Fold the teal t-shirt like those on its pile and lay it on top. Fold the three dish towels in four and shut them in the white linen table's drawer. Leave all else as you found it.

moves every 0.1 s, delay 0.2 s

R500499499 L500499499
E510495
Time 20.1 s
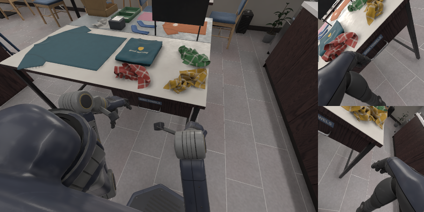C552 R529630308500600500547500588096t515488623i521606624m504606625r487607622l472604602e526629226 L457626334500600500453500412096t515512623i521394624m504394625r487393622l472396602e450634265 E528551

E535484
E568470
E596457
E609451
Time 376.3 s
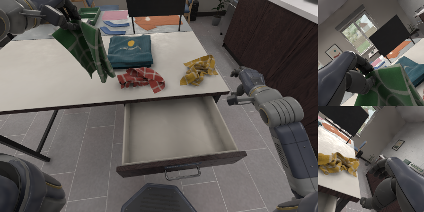C553 R577595352504581559506441581062t515509624i521586625m504585625r487586622l472588609e605614244 L436543360506581558489559420000t516454621i521440625m504441624r487445622l473443609e380568274 E505552

L512508489495512502500e500501499
L512508489495512502500
L512508490495512502500
L513508490495512501500
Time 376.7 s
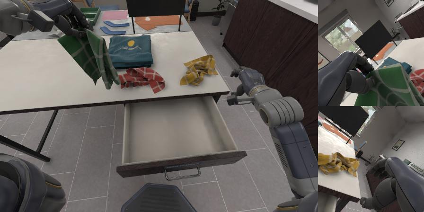C553 R577595352504581558506441581062t515509624i521586625m504585625r487586622l472588609e605614244 L442547355514586550472552419000t516454621i521440625m504442624r487445622l473443609e380569274 E505552

L513508490495512501500
L512509490494512502500
L513509490494512502500i499511496
L514509489495512502500
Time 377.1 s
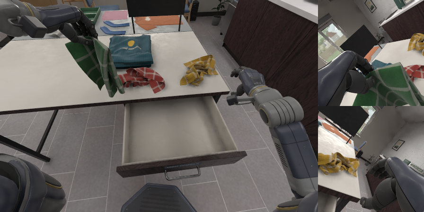C553 R577595352504581558506441581062t515509624i521585625m504585625r487586622l472588609e605614244 L447551351520589540456545422000t516454621i521440625m504442624r487445622l473443609e381571275 E505552

L514509489496512503500
L515510489497512504500
L516510489497512504500e504498508
L517509489497512504500e503496507
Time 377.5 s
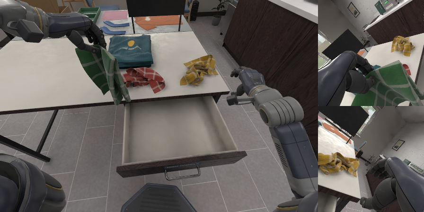C553 R577595352504581558506441581062t515509624i521586625m504585625r487586622l472588609e605614244 L453556346523593529441537428000t516454621i521440625m504442624r487445622l473443609e382572278 E505552

L518509488497512504500e505498510
L519510488497512504500
L519510488497512505500
L518510489497511505500
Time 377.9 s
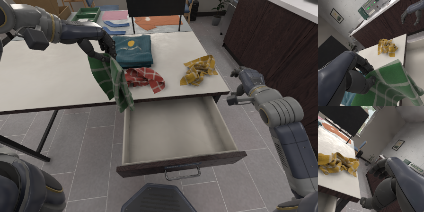C553 R577595352504581559506441581062t515509624i521585625m504585625r487586622l472588609e605614244 L461560341521596520426529439000t516454621i521440625m504442624r487445622l473443609e384571282 E505552

L518511489497511504500
L517512490497512504500
L515513491497512504500
L513515492497512504500
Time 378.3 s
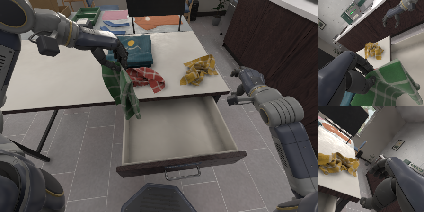C553 R577595352504581558506441581062t515509624i521586625m504585625r487586622l472588609e605614244 L469565336517598512415521452000t516454621i521440625m504442624r487445622l473443609e388571288 E505552

L511516493497512504500e508501509
L508517494497512505500
L506520495498510505500
L505525496499508505500
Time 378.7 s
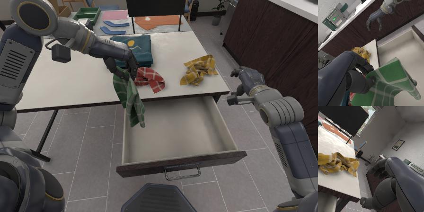C553 R577595352504581558506441581062t515509624i521586625m504585625r487586622l472588609e605614244 L475572333513599505406514468000t516454621i521440625m504442624r487445622l473443609e391572292 E505552

L504529497499507505500
L503531497499507505500e504510501
L502527498500506504500
L501520499500504503500
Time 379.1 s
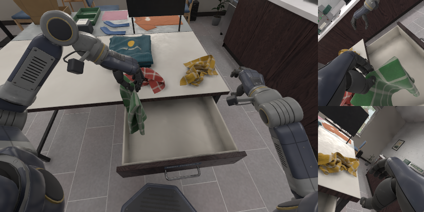C553 R577596352504581558506441581062t515509624i521586625m504585625r487586622l472588609e605614243 L477584331505600501402505481000t516454621i521440625m504442624r487445622l473443609e394576294 E505552

L500510499500502502500
hold
hold
hold
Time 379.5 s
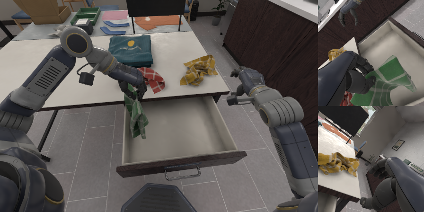C553 R577596352504581558506441581062t515509624i521585625m504585625r487586622l472588609e605614244 L477593331500600500401500488000t516454621i521440625m504442624r487445622l473443609e395579294 E505552

hold
hold
L499499500
hold
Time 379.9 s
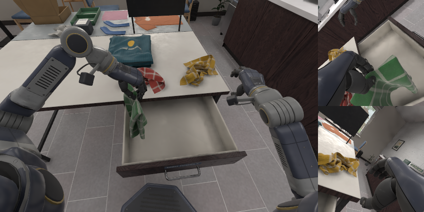C553 R577596352504581559506441581062t515509624i521586625m504585625r487586622l472588609e605614244 L477593331500600500401500488000t516454621i521440625m504442624r487445622l473443609e395579294 E505552

hold
hold
hold
hold
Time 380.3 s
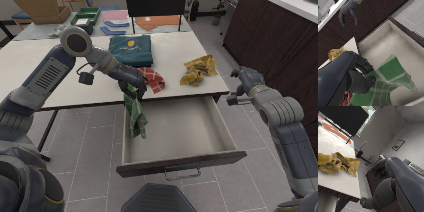C553 R577596352504581558506441581062t515509624i521586625m504585625r487586622l472588609e605614244 L477593331500600500401500488000t516454621i521440625m504442624r487445622l473443609e395579294 E505552

hold
hold
hold
hold
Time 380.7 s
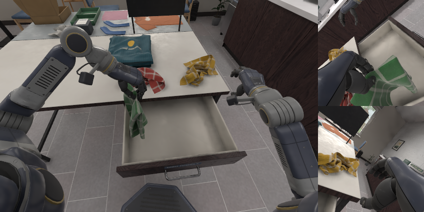C553 R577596352504581559506441581062t515509624i521586625m504585625r487586622l472588609e605614244 L477593331500600500401500488000t516454621i521440625m504442624r487445622l473443609e395579294 E505552

hold
hold
hold
hold
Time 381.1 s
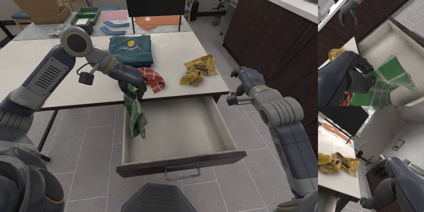C553 R577596352504581559506441581062t515509624i521585625m504585625r487586622l472588609e605614244 L477593331500600500401500488000t516454621i521440625m504442624r487445622l473443609e395579294 E505552

hold
hold
hold
hold
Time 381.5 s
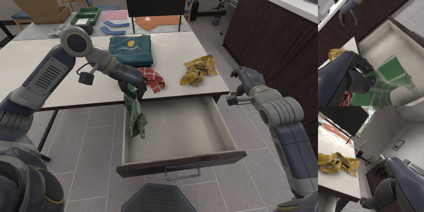C553 R577596352504581559506441581062t515509624i521586625m504585625r487586622l472588609e605614244 L477593331500600500401500488000t516454621i521440625m504442624r487445622l473443609e395579294 E505552

hold
L500505499500500501500
L501512499500500502500
L502518499500500503500
L503523499500500504500
